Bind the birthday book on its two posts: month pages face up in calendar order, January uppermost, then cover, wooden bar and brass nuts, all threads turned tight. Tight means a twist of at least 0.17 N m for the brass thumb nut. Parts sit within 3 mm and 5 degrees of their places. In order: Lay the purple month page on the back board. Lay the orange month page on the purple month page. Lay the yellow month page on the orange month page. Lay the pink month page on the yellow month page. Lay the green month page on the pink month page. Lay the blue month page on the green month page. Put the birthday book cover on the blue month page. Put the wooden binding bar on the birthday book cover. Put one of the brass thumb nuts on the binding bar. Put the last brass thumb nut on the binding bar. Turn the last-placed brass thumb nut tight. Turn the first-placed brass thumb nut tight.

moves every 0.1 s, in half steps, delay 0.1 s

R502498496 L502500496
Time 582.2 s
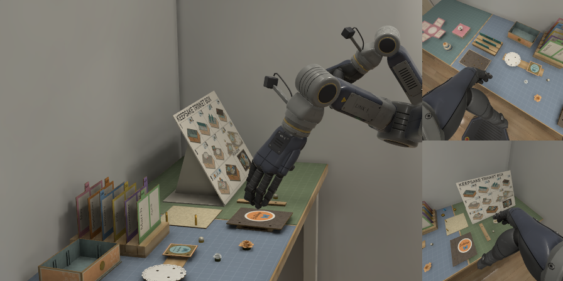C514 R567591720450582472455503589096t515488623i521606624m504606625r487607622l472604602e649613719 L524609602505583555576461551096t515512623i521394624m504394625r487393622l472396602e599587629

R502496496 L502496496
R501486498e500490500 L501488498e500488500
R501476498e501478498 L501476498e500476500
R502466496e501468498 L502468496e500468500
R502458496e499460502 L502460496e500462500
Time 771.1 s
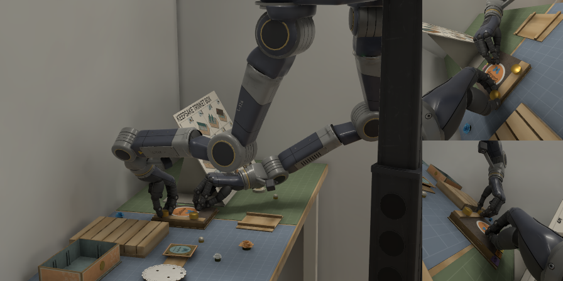C514 R485663718436575484427434482000t515549621i525552626m507553626r490541561l478540556e604607729 L460659701500600500428500430017t516468624i524436625m506436624r490457556l478458551e501599645

L504496502498584499500i498508498
L504496502498548499500t500483494
L504496500500516500500
L504496500
hold
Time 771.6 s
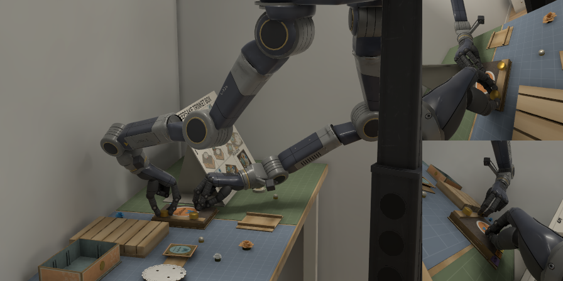C514 R485663718436575484427434482000t515549621i525552626m507553626r490541561l478540556e604607729 L460659701500600501407500463017t516468624i523436625m506436625r490457556l478458551e492592651

L504498502t500489497i500505499m500503499
L504498502498496499500t500498500i500501500m500501500
L504498500498480499500t500501500i500499500m500499500
L503500499497446501500t500502500i499498500m500498500
L502502496499416502500
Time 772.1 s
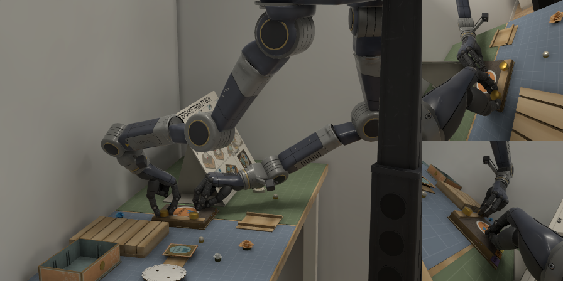C514 R485663718436575484427434482000t515549621i525552626m507553626r490541561l478540556e604607729 L460659702500600500416500446022t515471624i523434625m506435625r490457556l478458551e496596648

L503502495500402500500i500499500m500499500
L502500496500400500500
L501500498500402500500m500501500
L501500498500402500500
L503500499499402502500
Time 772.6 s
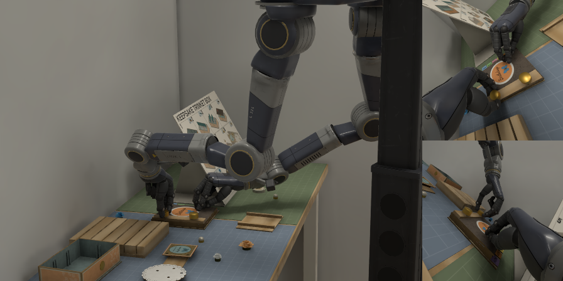C514 R485663718436575484427434482000t515549621i525552626m507553626r490541561l478540556e604607729 L460659701500600499504499400023t516471624i523433626m506434625r490457556l478458551e520608635

L502500501499406502500
L500500500500414500500m500501499
L500500500502420501500
L502500501502424501500m500501499
L504500502500424500500
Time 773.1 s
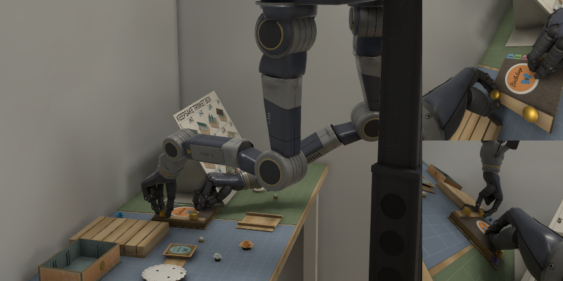C514 R485663718436575484427434482000t515549621i525552626m507553626r490541561l478540556e604607729 L461659701500600500569500427023t516471624i523433626m506434624r490457556l478458551e533610627

L502500501500422500500
L500500500500420500500
L498502499500416500500m500501500
L500500500500410500500
L499498502500404500500
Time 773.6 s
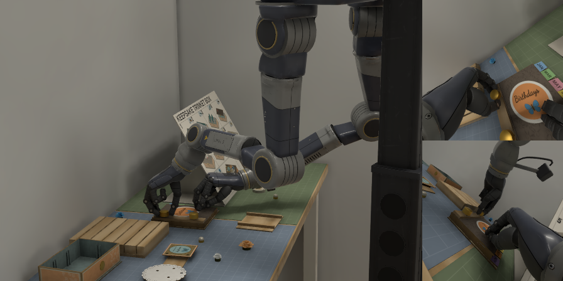C514 R485663718436575484427434482000t515549621i525552626m507553626r490541561l478540556e604607729 L461659701500600500600500497023t516471624i523433626m506434624r490457556l478458551e529609633

L497500501500400500500
L498500499500400500500
L498498499500400500500
L497498501500402500500
L500500500500432500500
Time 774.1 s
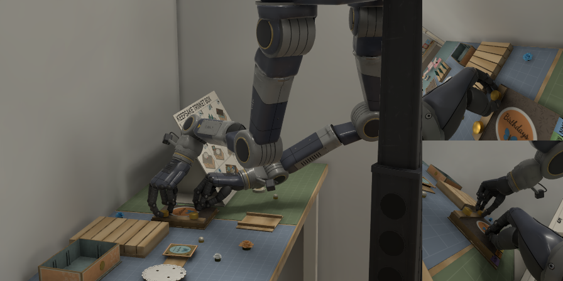C514 R485663718436575484427434482000t515549621i525552626m507553626r490541561l478540556e604607729 L461659702499600500561500579023t516472624i523433625m506435624r490457556l478458551e519601657

L501500498500472500500t500499499
L501500498
hold
Lt499501501i501502500m500500501r500502505l501502504
L498500499501502498500t499498501i501504500m500503501r500503510l501503509
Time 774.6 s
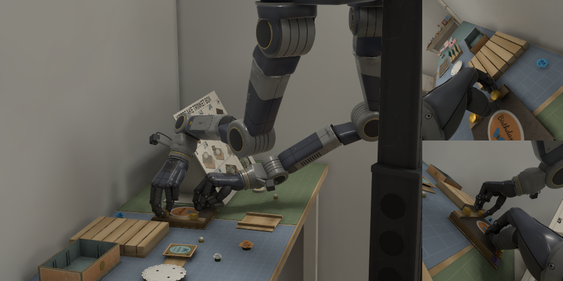C514 R485663718436575484427434482000t515549621i525552626m507553626r490541561l478540556e604607729 L461659702499600500551501586023t515471624i523434626m506434625r490458557l478459552e517599660

L496500500501508498500t500499501i500502500m500501501r500502509
L496500498500536500500t501487497i499507498m500505498r500500503l500500503
L499502497500572500500t503477491i498512496m500510495r500500497l500499498
L501500498500592500500r500500497l501500497
L499498497500598500500t501481493r500500497l501499497
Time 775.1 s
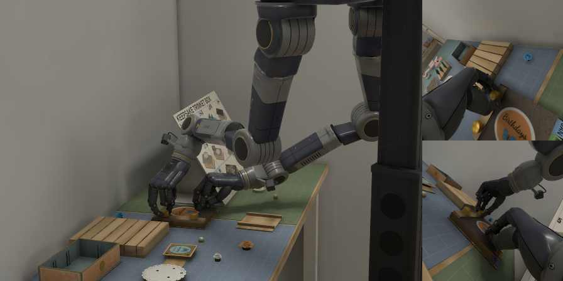C514 R485663718436575484427434482000t515549621i525552626m507553626r490541561l478540556e604607729 L461659702501600500584500554016t516469624i524438625m506437624r490460563l479461557e522605648

L499498497500600500500t500483495i499509498m500509498r500500497
L499498497502600501500t499484495i499508498m500508498l500500498
L499498497502594501500t499485496m500507498r500500497l500500498
L499498497502586501500t499487496i498506498m500505497l500500498
L499500497500582500500t498491498i499504499m500504499r500499497l500499498
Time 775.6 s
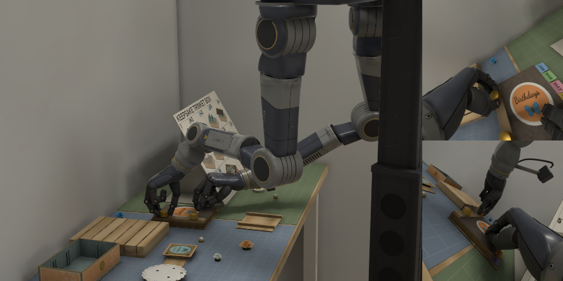C514 R485663717436575484427434482000t515549621i525552626m507553626r490541561l478540556e604607729 L461659702500600499594500467017t516469624i524438625m506437625r490460559l479460554e531610629

L499500497500580500500t498493498i499503499m500503499l500499498
L497498496503576499500t498494498m500503499
L497500496503576499500t499495499r499498500l500499499
L496500498500578500500
L496500498501582498500t499493498i499505499m500504498
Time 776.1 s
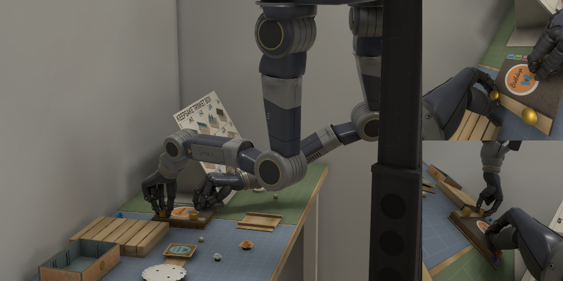C514 R485663717436575484427434482000t515549621i525552626m507553626r490541561l478540556e604607729 L460659701499600499547499412018t516470624i524437625m506436625r490458557l478458551e530610629

L496500498501590498500r500499499
L496500498501596498500i499504499m500504499
L496498498501598498500
L498498499501600498500t498492498i499505499
L497498501501600498500
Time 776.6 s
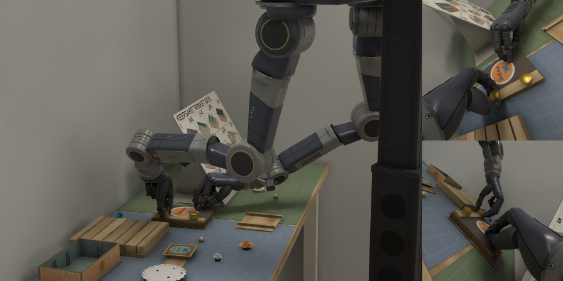C514 R485663717436575484427434482000t515549621i525552626m507553626r490541561l478540556e604607729 L460659701499600500460499408018t516469624i524437626m506436625r490457556l478458551e511605639

L497498501499600497500
L497498501498600499500t498493498i500504499
L498498499500586500500t498494498m500503499
L498498499501548498500i499503499
L498498499t499495499
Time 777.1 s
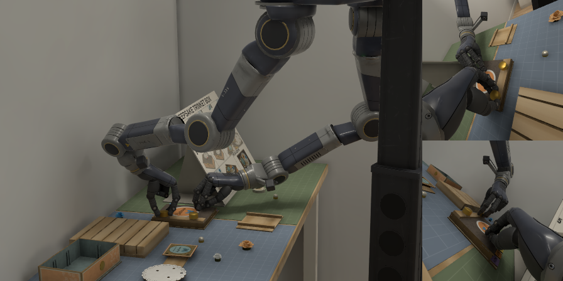C514 R485663717436575484427434482000t515549621i525552626m507553626r490541561l478540556e604607729 L460659701500600500407500463018t515470624i524437626m506436625r490457556l478458551e492592650

L498496499498502499500r500501501l501500501
L498498499
Lt499494499i500504499
hold
L500498500500498500500t499496499i499503499m500503499
L498498499500496500500t500499500i499501500m500501500
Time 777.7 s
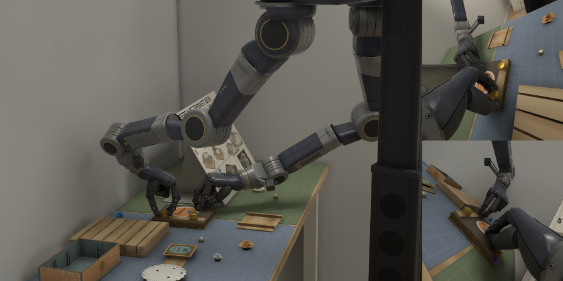C514 R485663717436575484427434482000t515549621i525552626m507553626r490541561l478540556e604607729 L460659701500600500407500463018t515469624i524437626m506436625r490458557l479458552e491591651

L498500499500482500500t500501500i499499500m500499500
L498500499500446500500t500503500i500498500m500498500
L498500499500414500500t500503500i500497500m500497500
L501500498500402500500
L502500496502402501500m500499500
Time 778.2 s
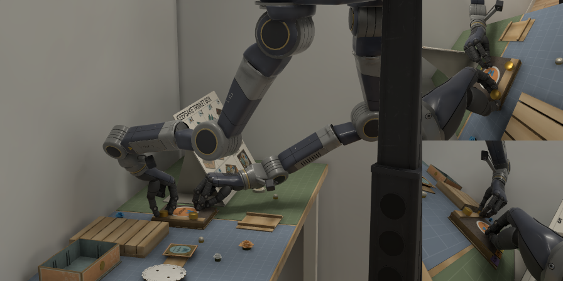C514 R485663717436575484427434482000t515549621i525552626m507553626r490541561l478540556e604607729 L459659701500600499442500419025t515472624i524433626m506432626r490458557l479458552e504602642

L504500497502402501500
L503500499500402500500
L502500501500402500500
L502500501500404500500r500500502l500501502
L502500501500412500500t500501500l500502503
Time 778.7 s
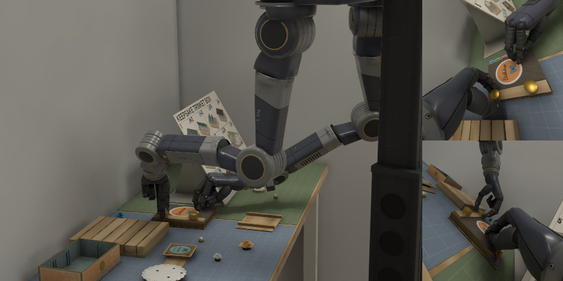C514 R485663717436575484427434482000t515549621i525552626m507553626r490541561l478540556e604607729 L460659701500600500531499405026t515473624i524432626m506432626r490458558l479459553e527609631

L502500501499420502500
L501500503500424500500r500500502l501501502
L501500503500426500500r500500503l501501504
L502500501500424500500i500500499r500500502
L502500501500418500500r500500502l500500503
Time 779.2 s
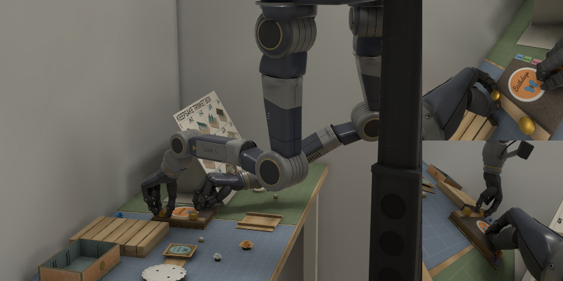C514 R485663717436575484427434482000t515549621i525552626m507553626r490541561l478540556e604607729 L460659701500600499583499444026t515473624i524432626m506432626r490458562l479461557e532610627

L498500499500414500500r500500502
L497498501499410502500
L499500502499404502500
L499500502500400500500r500501501
L498500499500400500500
